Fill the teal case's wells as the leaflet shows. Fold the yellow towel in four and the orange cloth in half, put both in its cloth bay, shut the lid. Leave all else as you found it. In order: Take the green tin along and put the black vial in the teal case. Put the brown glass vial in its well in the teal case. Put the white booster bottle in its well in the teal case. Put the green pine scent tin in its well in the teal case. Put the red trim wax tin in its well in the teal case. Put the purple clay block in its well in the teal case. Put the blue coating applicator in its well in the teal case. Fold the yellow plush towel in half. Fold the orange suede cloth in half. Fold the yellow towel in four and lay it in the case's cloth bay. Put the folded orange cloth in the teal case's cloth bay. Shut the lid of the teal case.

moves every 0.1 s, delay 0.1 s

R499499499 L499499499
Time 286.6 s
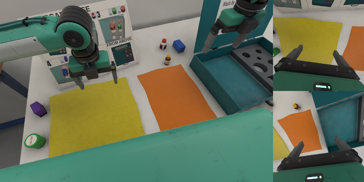C558 R575579343500600500597500523110e650539290 L466600318500600500597500523110e376557301 E487558

R499498499 L499498499
R499494499e500495501 L499495499e501497500
R499489498e499490501 L500490499e500491500
R500485498e499485501 L500486498e500486500
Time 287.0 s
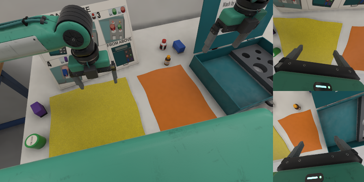C558 R575579343500600499597501523110e650538290 L466599318500600499597500523110e376557300 E487558

R500482499e499482501 L499482498e500484499
R499478499e499480502 L499478499e500482500
R499475499e499479502 L499476499e500480500
R499476499e499478502 L499477499e500479500
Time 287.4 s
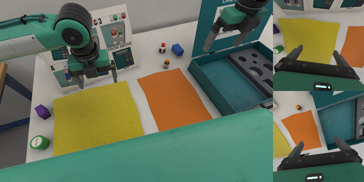C558 R575578343500600499597501523110e650538290 L466598318500600499597500523110e376556301 E487558

R499479498e500479501 L499479499e500479501
R499479498e499478501 L500479499e500480500
R500481499e499480501 L500481499e500483500
R500480499e499481502 L499481499e500483500
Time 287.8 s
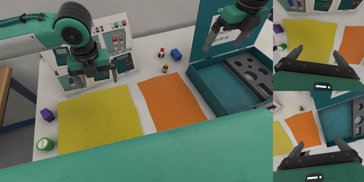C558 R575578343500600499597500523110e650538290 L467598318500600499597500523110e376556301 E487558

R499478499e499479502 L499479499e500480500
R499479499e499478502 L499479499e500479500
R499479498e499478501 L499479498e500480500
R499480498e499480501 L499481498e500482500
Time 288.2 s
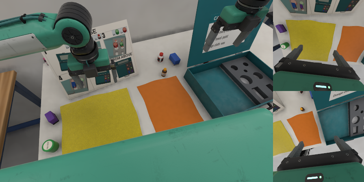C558 R575578343500600499597501523110e650538290 L466598318500600499597500523110e376556301 E487558

R499480499e499481502 L499481499e500483500
R499480499e499480502 L499481499e500482500
R499479499e499479502 L500478499e500480501
R499479498e499479501 L500479498e500481500
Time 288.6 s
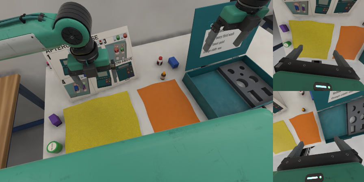C558 R575578343500600499597500523110e650538290 L466598318500600499597500523110e376556300 E487558

R500481498e499481501 L499481499e500483500
R500482498e499482501 L499483499e500484500
R499482499e499482502 L499483499e500484500
R499482499e499481502 L499483498e500483500
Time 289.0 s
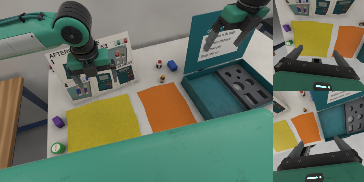C558 R575577343500600499597500523110e650538290 L466598318500600499597500523110e376556301 E487558

R499480499e499480502 L499481498e500482500
R499479498e499479502 L499479499e500481500
R499478498e499478502 L499478499e500480500
R499477498e499477501 L500477499e500478500
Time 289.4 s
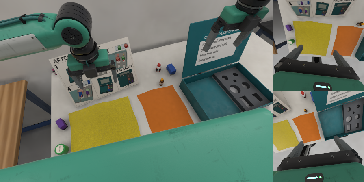C558 R575578343500600499597500523110e650538290 L466598318500600499597500523110e376556300 E487558

R499480499e499479501 L500481498e500481500
R499482499e499482502 L499482498e500484500
R499481499e499481502 L499481499e500483500
R499481498e499480501 L499481499e500482500
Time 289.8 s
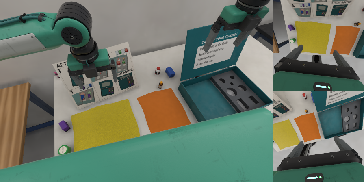C558 R575578343500600499597501523110e650538290 L466598318500600499597500523110e376556300 E487558

R499482498e499481501 L499483498e500484500
R499485498e499484502 L499486498e500486500
R499489498e500485502 L499489499e500488500
R499494499e500490501 L499494499
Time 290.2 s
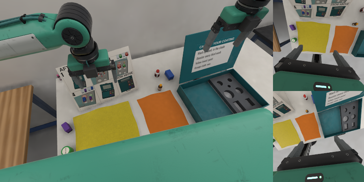C558 R575579343500600499597500523110e650539290 L466599318500600499597500523110e376557300 E487558

hold
hold
hold
hold
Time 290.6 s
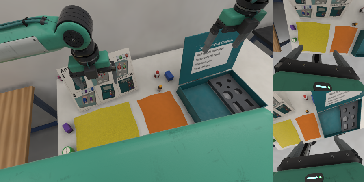C558 R575579343500600499597501523110e650539290 L466599318500600499597500523110e376557300 E487558

E503499
E518496
E539490
E553487
E546489
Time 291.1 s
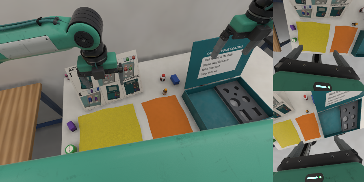C557 R588580332500600500599501510110e656539270 L477600321500600499599500510110e385558315 E494556

hold
hold
hold
hold
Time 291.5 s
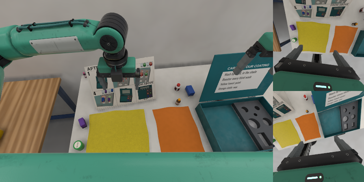C555 R598580323499600500600501500110e659539255 L486600323500600499600500500110e394558325 E500554

hold
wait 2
B497501505
B491504516
R498498497 B482507532
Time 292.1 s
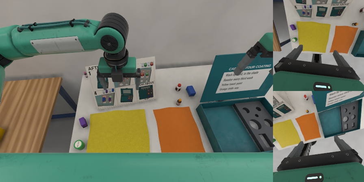C556 R597581323499600499600501500110e658539253 L486600323500600499600500500110e393558324 E500554

B474509547
B467511559
B463513566
B460514570
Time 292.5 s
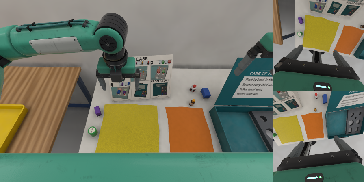C555 R598580322500600500600500500110e659540254 L486600322500600499600500500110e394558325 E500554

B461513569
B464512563
B469510555
B476508543
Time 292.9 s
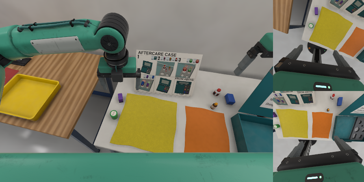C555 R598580323500600500600500500110e660540255 L487600323500600499600500500110e395558326 E500554

B485505527
B494503511
hold
hold
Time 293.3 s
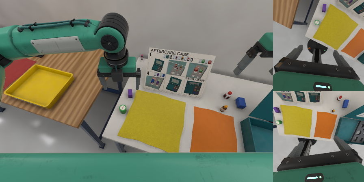C555 R598580323500600499600500500110e659539255 L487600324500600499600500500110e394558326 E500554

hold
hold
hold
hold
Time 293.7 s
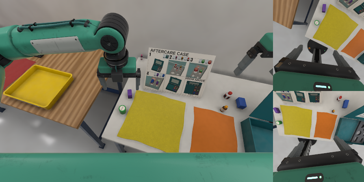C555 R598580323500600500600500500110e659540255 L486600323500600499600500500110e394558326 E500554

hold
R496502500
R480513503500501500500
R463525506500503500495
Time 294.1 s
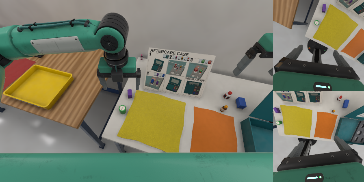C555 R594583324499600499600501500110e658538257 L486600323500600499600500500110e394558326 E500554

R455532508500503500500
R453534509501503500500e481480542
R454533509501503500500e477480545
R455532509501503500496e473485548
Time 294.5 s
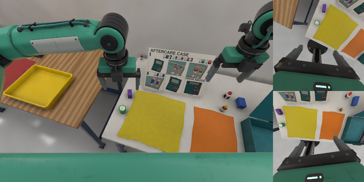C555 R576597327500600499600500495105e651530274 L486600323500600499600500500110e394558325 E500554

R454533508501503500500e471491550
R454533508501503501497e467495550
R454533509500504501500e463498550
R454534509500504501500e460503549
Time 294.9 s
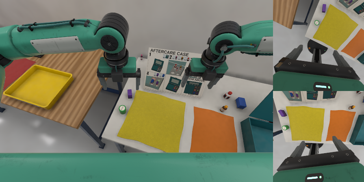C555 R557612332500600499599500490098e637527296 L486600323500600499600500500110e394558325 E500554

R454533509501503500500
R454533509501503500495
R454533508501503501500
R454533509501503501500e454517537
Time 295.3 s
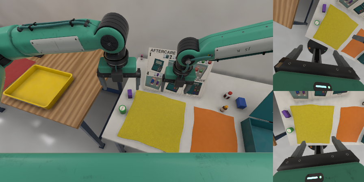C555 R535628336500600499599500484093e619531314 L486600323500600499600500500110e395558325 E500554

R454533509501503501500e452518534
R455533509501503500496e452522530
R455533509501503500500e453526526
R455533509501503501497e453527522
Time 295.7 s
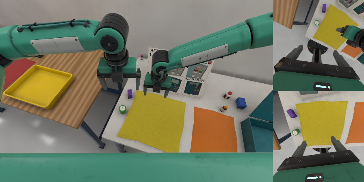C555 R519641340501600499598499480089e598540327 L487600323500600499600500500110e395558325 E500554

R455534509501504501500e454527518
R455533509501504500500
R456533509501503500500
R456533510501503501496
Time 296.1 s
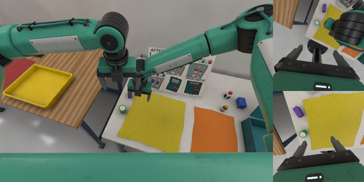C555 R500655344501600499597499475086e578551334 L487600323500600499600500500110e395557325 E500554

R456533510501503501500
R457533509501503500500
R463537508501503500500
R471538506
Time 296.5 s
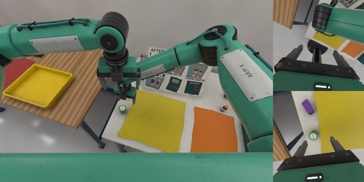C555 R482671347501600499596499471082e559566334 L487600323500600499600500500110e395558325 E500554

R484525503501501501500
R495508501501501501497
hold
hold
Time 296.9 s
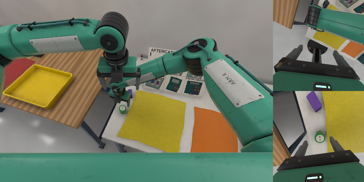C555 R477677348500600500595500469079e554572333 L487600323500600499600500500110e395558325 E500554

hold
R501499500
hold
hold
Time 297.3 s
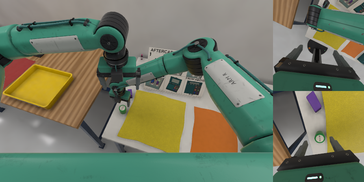C555 R477677349500600500595500469079e554572333 L487600323500600499600500500110e395558325 E500554

hold
hold
hold
R501498498
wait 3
R503513495e496508498
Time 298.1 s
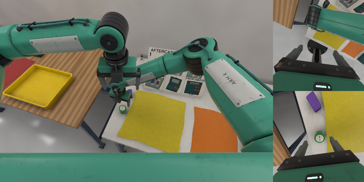C555 R477677348500600500595500469079e555572333 L487600323500600499600500500110e395558325 E500554

R504528492500499500500
R503533493
R502531497
R501522498
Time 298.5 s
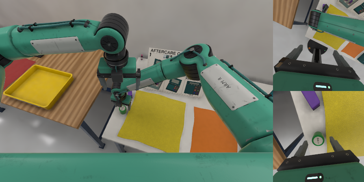C555 R478689346500600500595500470079e552581331 L487600323500600499600500500110e395558325 E500554

R500511499
R501504499501500500500
hold
R501499499
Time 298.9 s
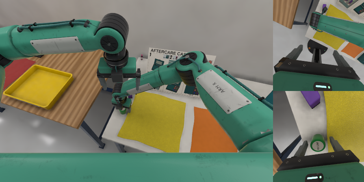C555 R478694346500600500595500470079e551583331 L487600323500600499600500500110e395558325 E500554

R501499499500500500462
hold
R500499499
hold
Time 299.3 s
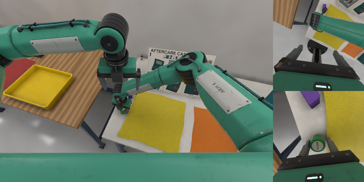C555 R478694346500600500595500470047e551583331 L487600323500600499600500500110e395558325 E500554

hold
R501499499500500500492
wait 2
R501477499
R503455499
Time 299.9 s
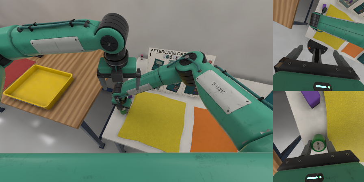C555 R478691346500600500595500470046e552581331 L487600323500600499600500500110e395558325 E500554

R509447498
R517451494500499500500
R527455492500497500500e531463505
R534460490499497500500e535465503
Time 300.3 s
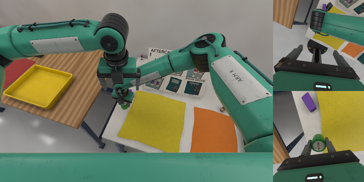C555 R485670345500600501596500472046e563565335 L487601323500600499600500500110e395558325 E500554

R537462489499497500500
R538463488499496500500
R537461489500496500500
R537463488499497499500
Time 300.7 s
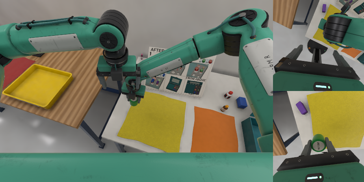C555 R500653340499600501597501478046e580549333 L487599323500600499600500500110e395557325 E500554

R537462489499497499500
R537462489500496500500e540472486
R537463489500496500500e540473483
R537463489500497500500e540474480
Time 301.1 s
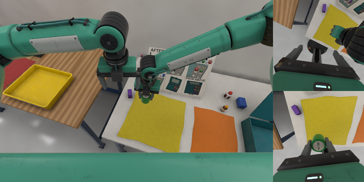C555 R516638336499600501599501483046e597537327 L487600323500600499600500500110e395558325 E500554

R536464489499497499500
R537462489499497499500
R536463489499496500500
R536462489500496500500
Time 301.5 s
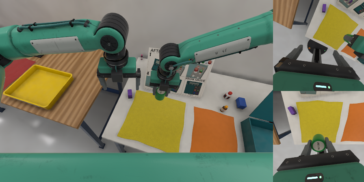C555 R532622332499600500599501488046e615528316 L487600323500600499600500500110e395558325 E500554

R537462489500497499500e538484466
R537463489499497499500e536486464
R537462489499497500500e537490460
R536463490500497500500
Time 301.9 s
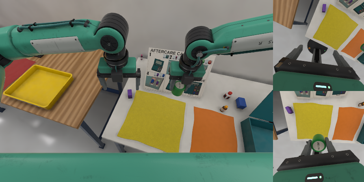C555 R547607327499600500600501493046e632523299 L486600323500600499600500500110e394558325 E500554

R536462489500496499500
R536462489499496499500
R536463489499497499500
R533465490500497499500e522505464
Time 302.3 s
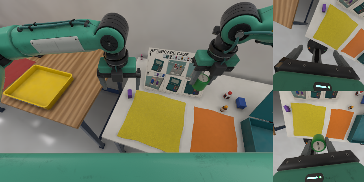C555 R563591323499600500600501498046e645524281 L486600323500600499600500500110e394558325 E500554

R521477494e512502478
Re503500494
hold
hold
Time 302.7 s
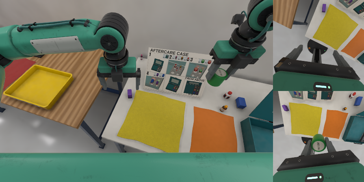C555 R568585322500600500600500500046e648524275 L486600323500600499600500500110e394558326 E500554

hold
hold
R499498497
L499499498
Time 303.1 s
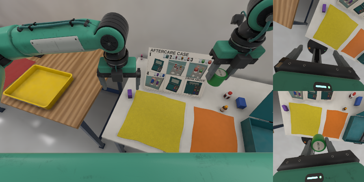C555 R568585322500600500600500500046e648524275 L486600323500600499600500500110e394558325 E500554

hold
R498499499
hold
hold
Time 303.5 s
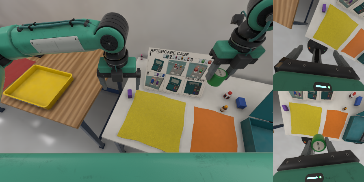C555 R568585322500600500600500500046e648524275 L486600323500600499600500500110e394558325 E500554

B502499499
B509494494
B518487488
B527480481
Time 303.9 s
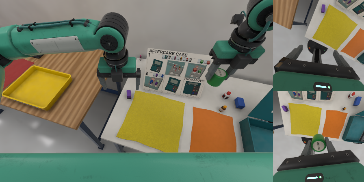C555 R569585322501600501600499500046e650524277 L487600324500600500600500500110e396558327 E500554

R504502503499500501500 B535473475
B542467470
B547464467
B550462465
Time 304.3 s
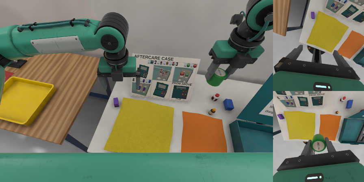C555 R568586322500600500600500500046e648524275 L486600323500600499600500500110e394558325 E500554

B552460462
B552460462
B550461464
R499498498 B547463467
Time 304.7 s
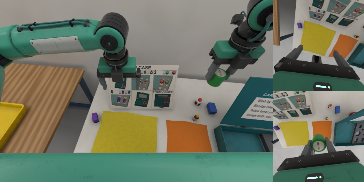C555 R568585322500600500600500500046e649524275 L486600323500600499600500500110e394558325 E500554

B542468471
B536473475
B528479480
B518487487
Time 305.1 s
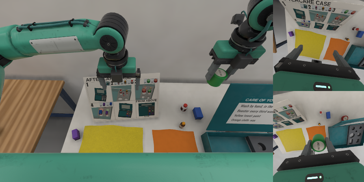C556 R568585321499600500600501500046e647524274 L486600322500600499600500500110e393558324 E500554

B509494493
hold
hold
hold
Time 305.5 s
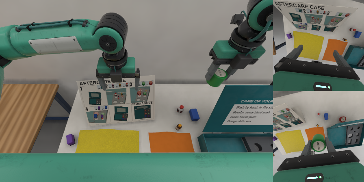C555 R568585321500600500600500500046e648524275 L486600322500600500600500500110e394558325 E500554

hold
hold
hold
hold
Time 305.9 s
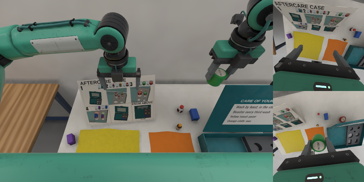C555 R568585322500600500600500500046e648524275 L486600323500600499600500500110e394558325 E500554

hold
L482506513501500500494
L465514528502500500488
L457517535502500500500
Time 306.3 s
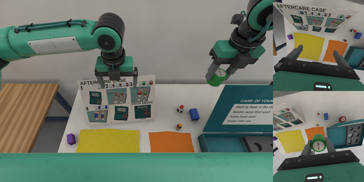C555 R568585322499600500600501500046e648524275 L479603329500600501600500500098e387560322 E500554

L457516534503500500494
R499499499 L459516533503500500500
L459516534503500500494
L460516534503500500500
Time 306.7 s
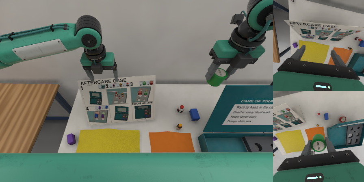C555 R568585322500600500600500500046e649524275 L462611344500600504600500500086e374564312 E500554

L460515534503500500495e480502482
L459516533
L459516534503500500494
L460516534503500500500
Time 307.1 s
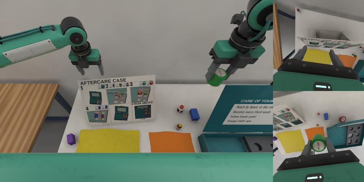C555 R568585322500600500600500500046e649524275 L445618359500600507600500500075e366565304 E500554

L459515534503500500494
L459516534503500500500
L460516534503500500494
L461515534503499500500e499503498
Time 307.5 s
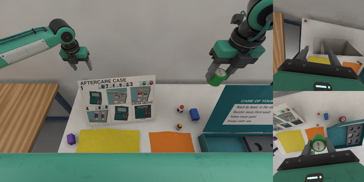C555 R568585322500600500600500500046e649524275 L427625374501599510600499500063e363568300 E500554

L460516534503499500493e501502501
L461517533503500501500
L462520533503500501494
L465525530504500500500
